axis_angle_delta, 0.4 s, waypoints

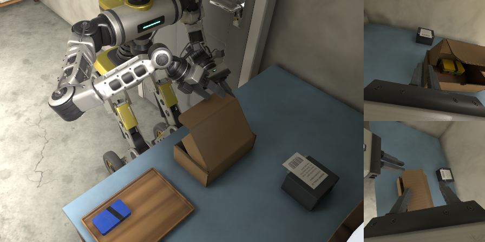R 488 -39 223, 51 57 -64, 77 1 63, 72. L 463 72 125, 92 -2 -40, -3 -100 -1, 14. Base. Camera 979 -585 889, -51 44 -74, 63 77 2

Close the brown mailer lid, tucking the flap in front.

right position: -0.2 0.0 -1.1; rotation: -0.53 0.33 -0.78 0.4
left position: 8.6 2.3 -1.7; rotation: -0.08 0.30 -0.95 28.0; gripper: 0.7
base: 0.0 0.0 0.0
